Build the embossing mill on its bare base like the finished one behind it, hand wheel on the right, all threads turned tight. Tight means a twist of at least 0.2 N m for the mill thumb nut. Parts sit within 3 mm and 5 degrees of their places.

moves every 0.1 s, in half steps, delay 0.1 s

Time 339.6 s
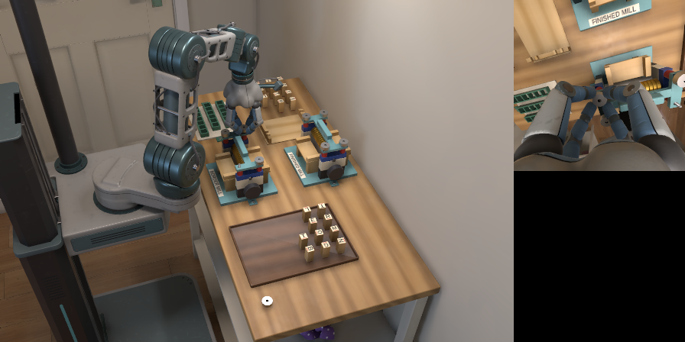C542 R485744577500600500432500426022t500479657i521500657m500521657r480500657e452650519

R500498500500526500500r516500492
R500498500500570500500i485500492m500485492
R500498500500604500500t500509496r516500492e501504496
R500498500500616500500t500510495i483500491m500484491r517500491
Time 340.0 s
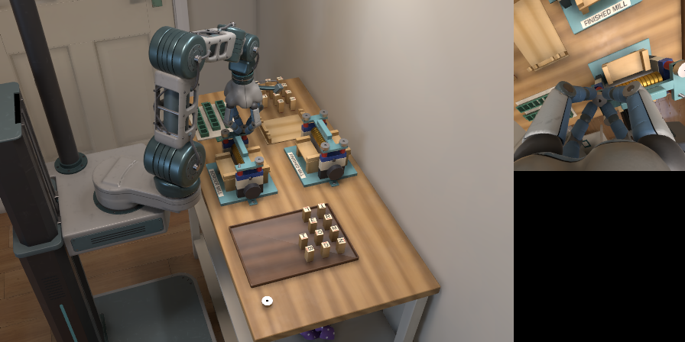C542 R485744577500600500418500443019t500481656i520500656m500519656r481500656e452650520

R498498499500616500500
R500498500500616500500m500484492
R498498499500618500500
R498498499500618500500
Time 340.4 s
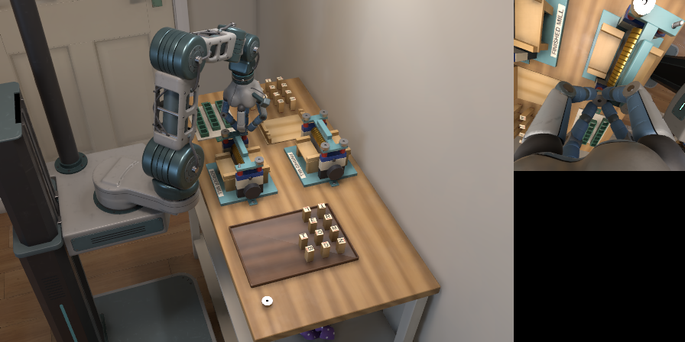C542 R486745577500600500402500521019t500481656i519500656m500519656r481500656e453651519

R498498499500618500500
R498498499500618500500
R498498499500616500500
R498498499500616500500
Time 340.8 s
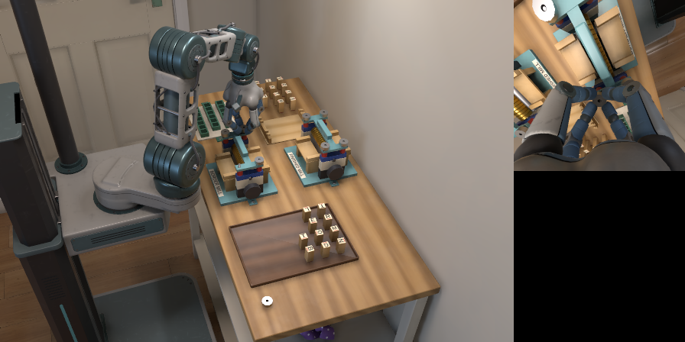C542 R486745577500600500442500582019t500481656i519500656m500519656r481500656e452650519

R498498499500618500500
R498498499500618500500
R500498500500618500500
R500498500500616500500e503504497
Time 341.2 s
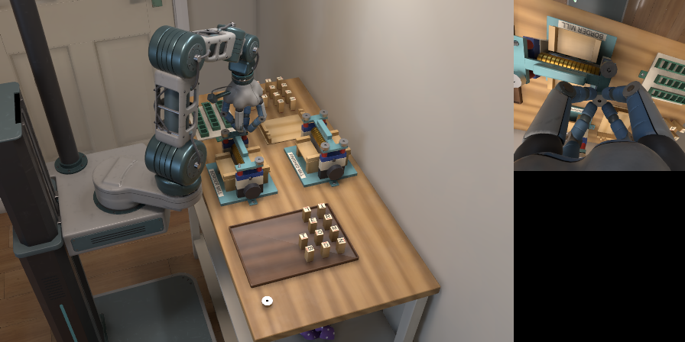C542 R486745577500600500532500595019t500481656i519500656m500519656r481500656e452650520

R500498500502616501500
R498498499502618501500
R499498502500618500500
R499498502500618500500
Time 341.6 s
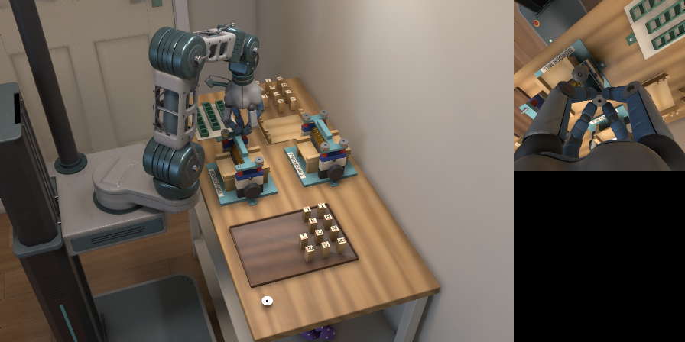C542 R486745577500600500592500540019t500481656i519500656m500519656r481500656e453650519

R500498500500618500500
R500498500500618500500
R500498500500616500500
R500498500501616498500
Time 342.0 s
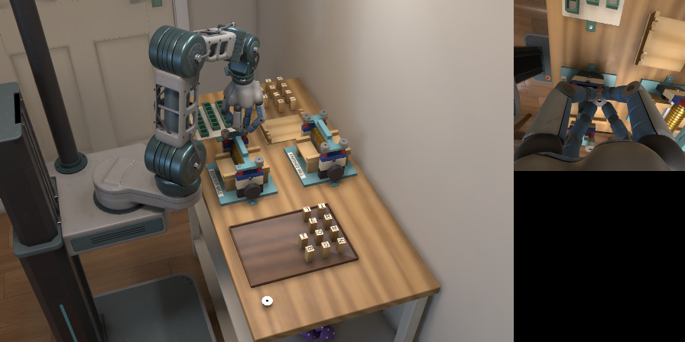C542 R485745577500600499591500458019t500481656i519500656m500519656r481500656e452650520

R500498500501618498500
R500498500500618500500
R500498500502618501500t500505498i492500496m500492496r509500496
R500498500500618500500t500499500i499500500m500499500r499500500
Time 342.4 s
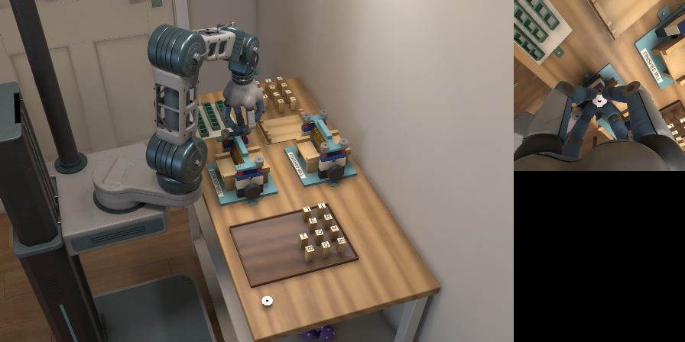C542 R485745577500600500530500405019t500481656i519500656m500519656r481500656e452650520

R500498500500592500500t500498500i502500500m500502500r498500500
R500498500500548500500t500497500i503500500m500504500r497500500
Re504502495
Rr497500500
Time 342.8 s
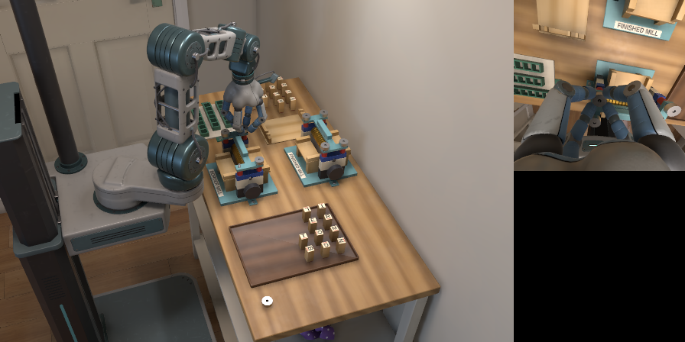C542 R486744577500600500468500405024t500479656i522500656m500522657r479500657e451649521

Rt500498500i502500500m500502500r497500500
Rt500497501i503500501m500502501r497500501
Rm500502501
Rt500498501m500502501
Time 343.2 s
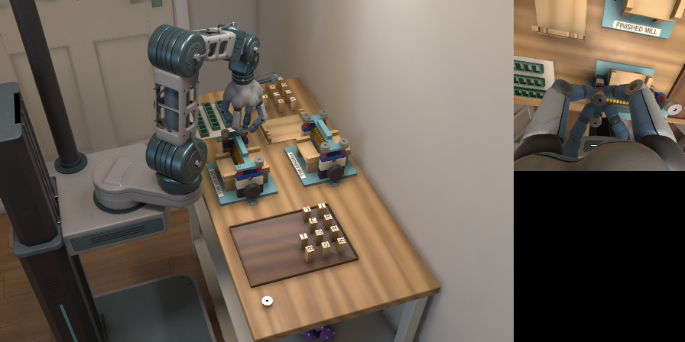C542 R485744577500600500468500405029t500476656i524500657m500524657r476500657e452650520

R500498500500476500500r499500500
R500494500500430500500i501500500r499500500
R500492500500396500500
R500494500500384500500
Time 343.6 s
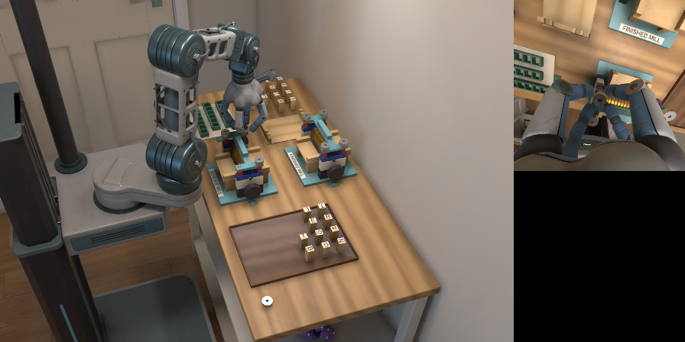C542 R485744577500600500489500401033t500474657i526500657m500526657r474500658e452650520

R500498500500384500500
R500500500500382500500
R500500500500382500500
R500500500500382500500
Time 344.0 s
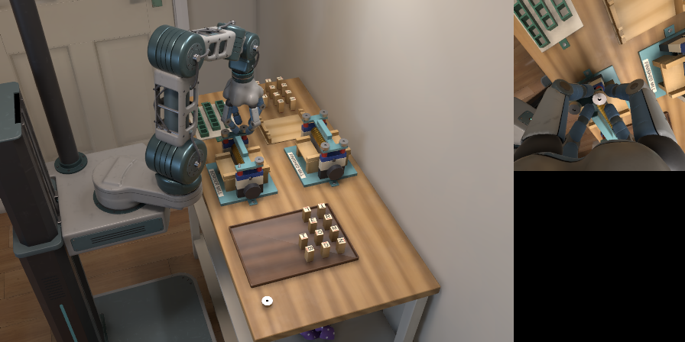C542 R485743577500600500566500425033t500474657i526500657m500526658r474500658e452650520

R500500500500384500500
R500500500500384500500
R500500500500382500500
R500500500500382500500
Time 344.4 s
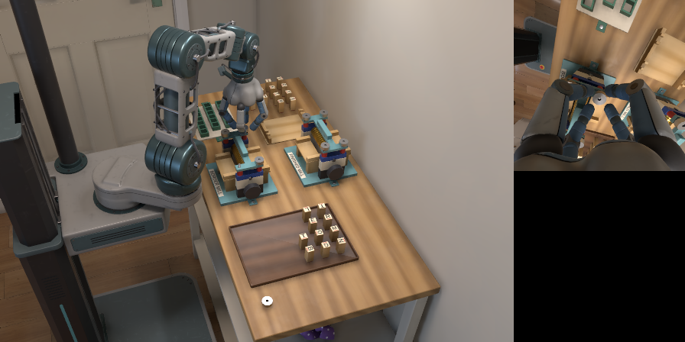C542 R485743577500600500600500498033t500474657i526500657m500526658r474500658e452650519

R500500500500384500500
R500500500500384500500
R500500500500382500500
R500500500500382500500
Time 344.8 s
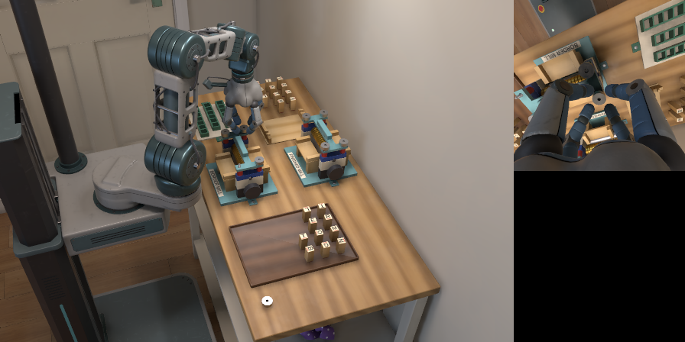C542 R485743577500600500568500573033t500474657i526500657m500526658r474500658e452650519

R500500500498382499500
R500500500498384499500
R500500500500384500500
R500500500500382500500
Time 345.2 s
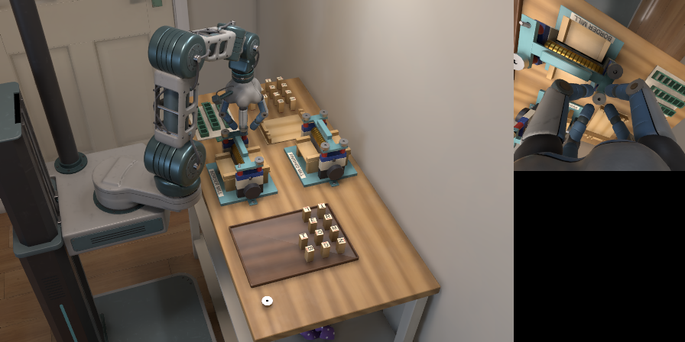C542 R485743577500600500491500600033t500474657i526500657m500526658r474500658e452650519

R500500500500382500500
R500500500500384500500
R500500500500384500500
R500502500500382500500
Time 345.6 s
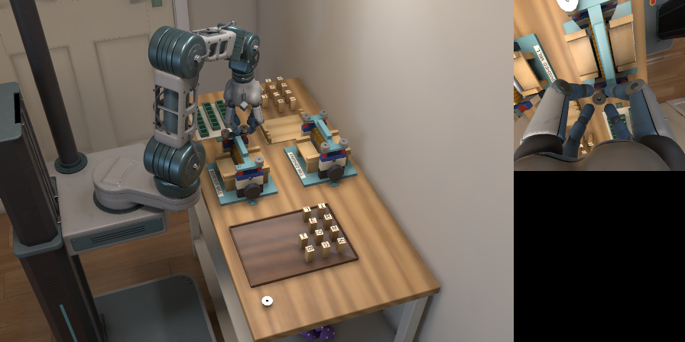C542 R485743577500600500420500560033t500474657i526500657m500526658r474500658e452650519

R500504500500382500500
R500506500500382500500
R500506500500384500500t500505500i496500500m500495500r505500500
R500504500500384500500
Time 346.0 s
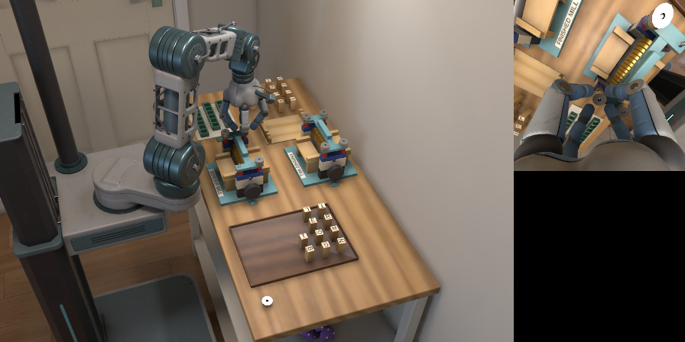C542 R485744577500600500402500480033t500474657i526500657m500526658r474500658e453650520

R500500500500408500500t500505500i496500500m500495500r505500500
R498498499502452501500t500501499i499500499m500498499r502500499
Rt500504498i493500497m500493497r507500497
Rt500509496i486500494m500486493r514500493
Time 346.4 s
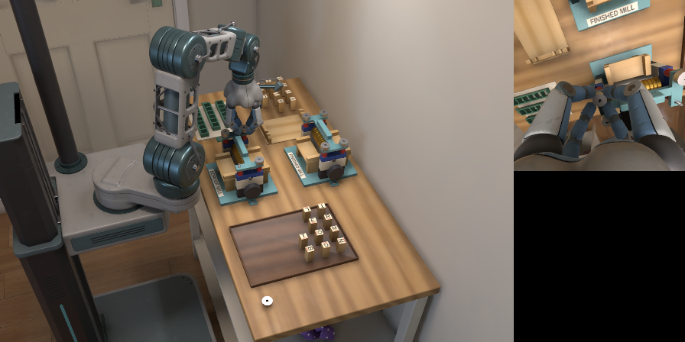C542 R485744577500600500432500427024t500479658i523500657m500522658r479500658e453650520

R500500500t500513494i481500491m500481490r519500490
R500498500501508498500m500482491
R500498500500546500500r517500491e500506494
R500498500500588500500
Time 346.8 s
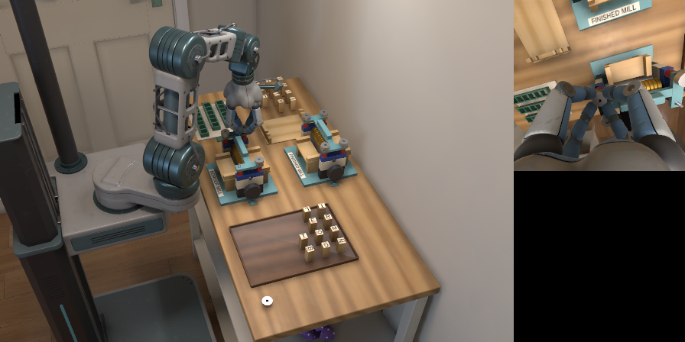C542 R485745577500600500431500428020t500480657i521500656m500519656r481500656e453650519

R501498498500612500500
R500498500500618500500
R501498498500618500500
R501498498500618500500
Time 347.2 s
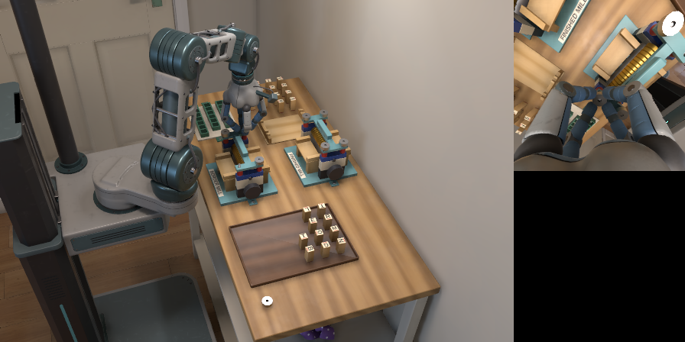C542 R485745577500600500400500490020t500480657i521500656m500519656r481500656e453651519

R498498499500618500500
R498498499500618500500
R498498499499616502500
R498498499499616502500
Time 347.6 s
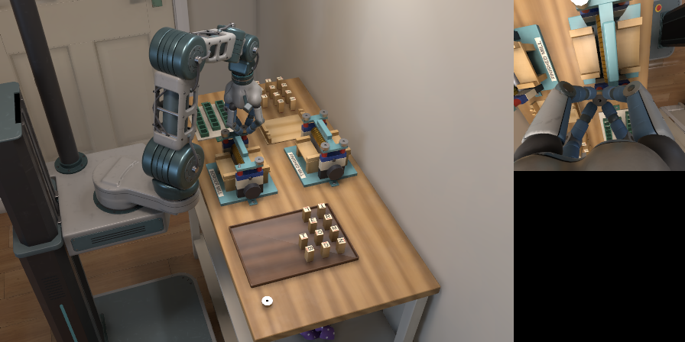C542 R486745577501600500427500568020t500480657i520500656m500519656r481500656e452651519

R498498499500618500500
R498498499500618500500
R498498499500618500500
R498498499500616500500
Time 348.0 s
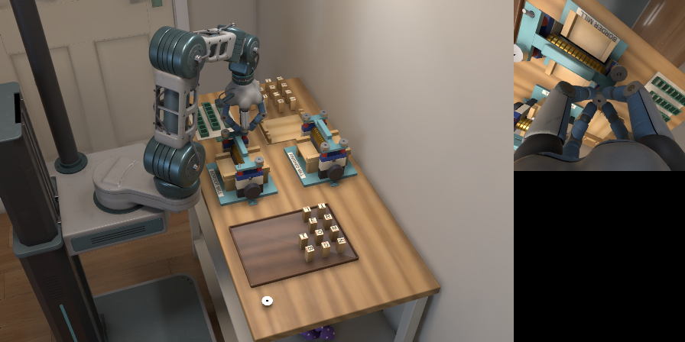C542 R486745577500600500501500600020t500480657i520500656m500519657r481500656e453650520

R498498499500616500500
R497498501500618500500
R497498501502618501500e501504496
R497498501502616501500
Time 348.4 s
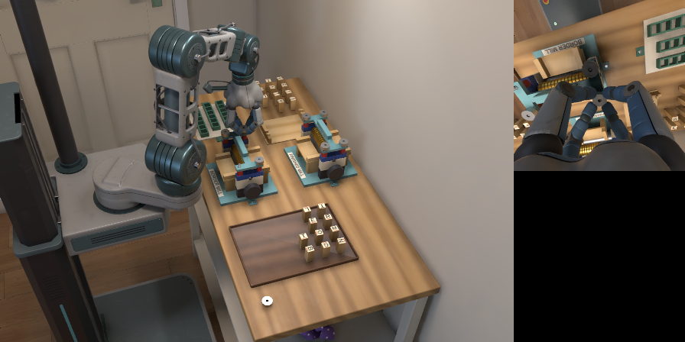C542 R486745577500600500568500574020t500480656i520500656m500519657r481500656e452650520

R497498501500616500500
R499498502500618500500
R499498502500618500500
R499498502502618501500
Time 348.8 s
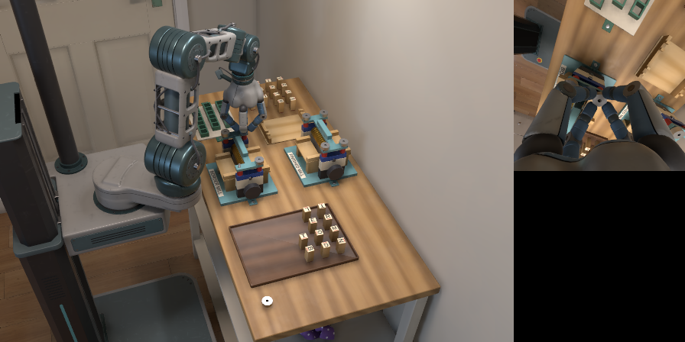C542 R485745577500600499599500488020t500480656i520500656m500519657r481500656e452650520

R499498502500618500500
R499498502500616500500
R499498502500616500500
R500498500501618498500t500508496i487499494m500487494r513499494
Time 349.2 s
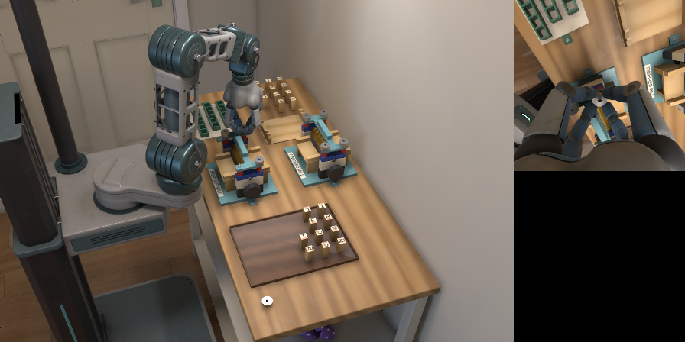C542 R485745577500600500566500425020t500480656i520500656m500519657r481500656e452650520

R500498500501618498500t500503499i496500498m500496498r504500498
R500498500500610500500t500499500i501500500m500501500r499500500e503502497
R500498500500570500500t500497500i503500500m500503500r497500500
R501500498500528500500t500496500i503500500m500503500r496500500
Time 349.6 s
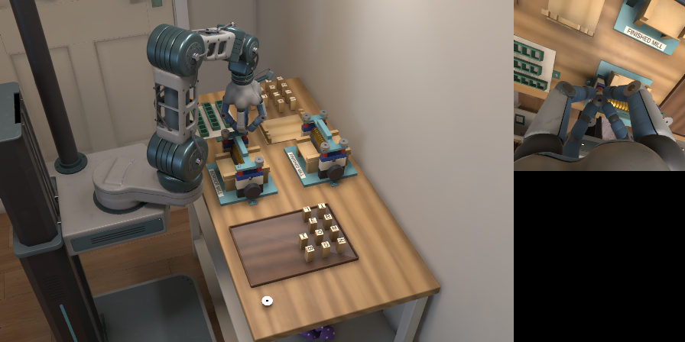C542 R485745577500600500480500402022t500480657i522500657m500521657r480500657e452650520

Ri502500500
Rt500498500m500503500r497500500
R500500500500500500500t500498500i501500500
Ri502500500m500502500r498500500
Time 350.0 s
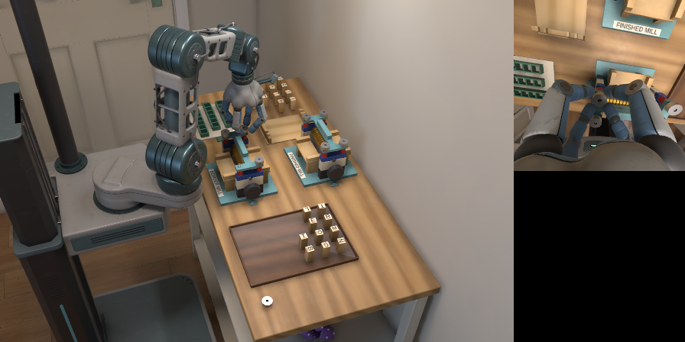C542 R485745577500600500468500405029t500476657i524500657m500524657r476500657e452650520

Rr498500501
hold
R500498500500492500500
R500496500500454500500
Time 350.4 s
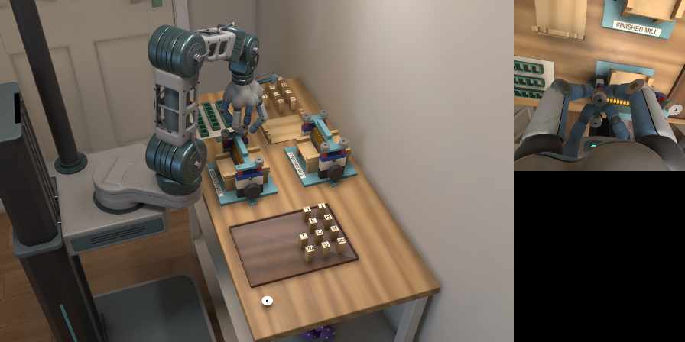C542 R485745577500600500468500405032t500474657i526500657m500525657r474500657e452650520

R500494500500410500500
R501494498500388500500t500500501i500500501
R501494498500384500500
R500498500500382500500
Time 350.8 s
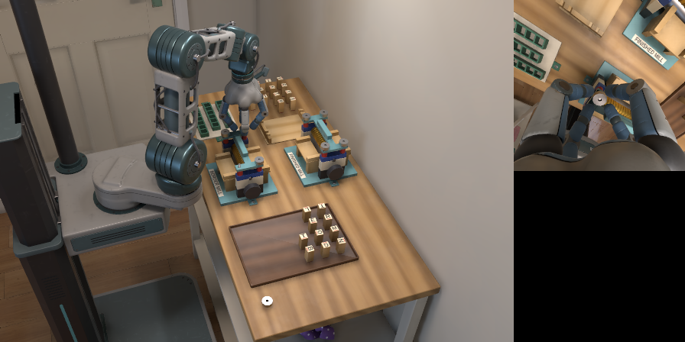C542 R485744577500600500519500402032t500474657i526500657m500526657r474500658e452650520

R500500500500382500500
R500500500500382500500
R500500500500384500500
R500500500500384500500
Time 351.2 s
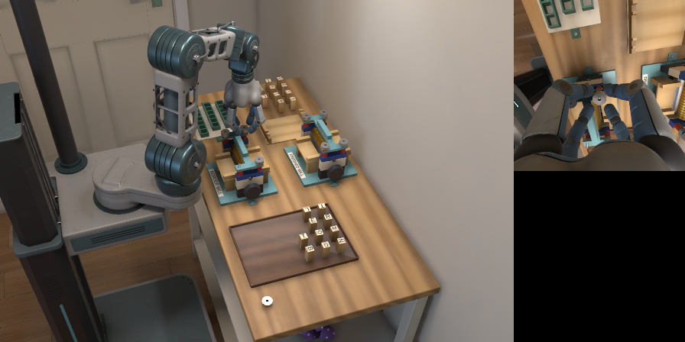C542 R485743577500600500586500449032t500474658i526500658m500526657r474500658e452650519

R500500500500382500500
R500500500500382500500
R500500500500382500500
R500500500498384499500
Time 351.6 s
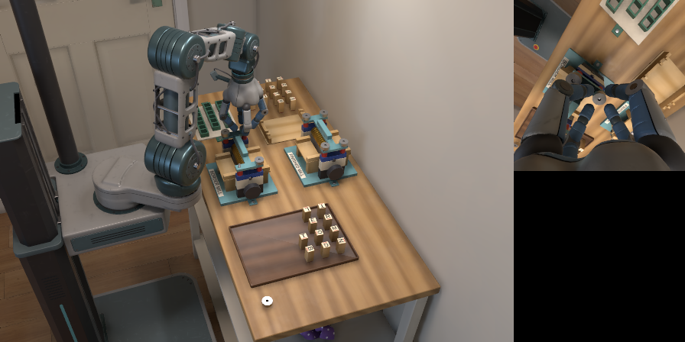C542 R485743577500600500595500530032t500474658i526500658m500526657r474500658e452650519

R500500500498384499500
R500500500500382500500
R500500500500382500500
R500500500500382500500
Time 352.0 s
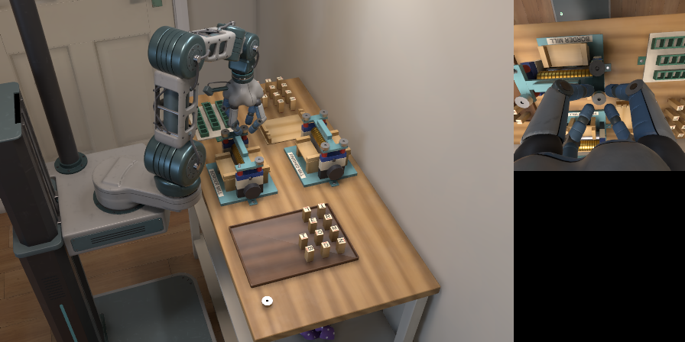C542 R485743577500600500542500591032t500474658i526500658m500526657r474500658e452650519

R500500500500384500500
R500500500500384500500
R500498500500382500500
R500498500500382500500
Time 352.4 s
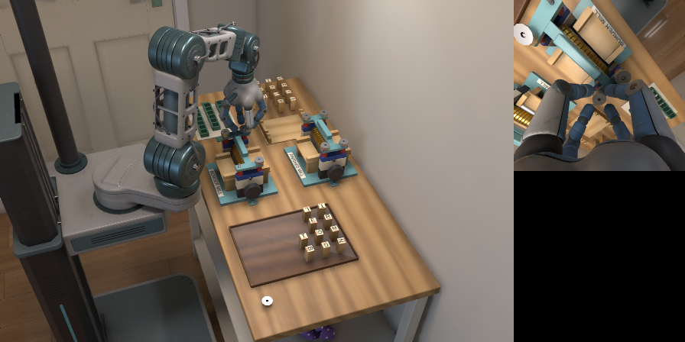C542 R485744577500600500471500596032t500474658i526500658m500526657r474500658e452650519

R500500500500382500500
R500502500501384498500
R500504500501384498500
R500506500500382500500
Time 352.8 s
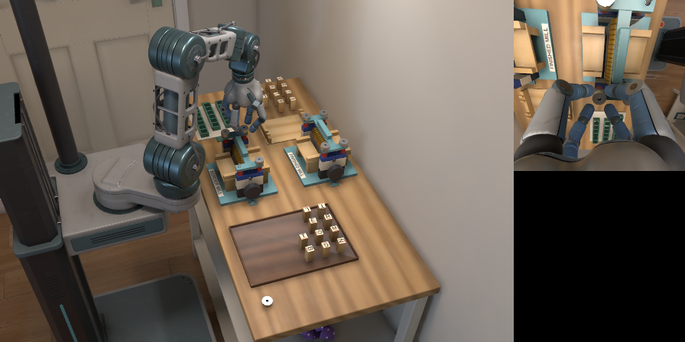C542 R485743577500600500405500532032t500474658i526500658m500526657r474500658e452650519

R500506500500382500500t500506500i494500500m500496501r505500500
R500504500500382500500
R498502499500390500500m500495500r505500500
R500500500500430500500t500503498i496500498m500496498r504500498
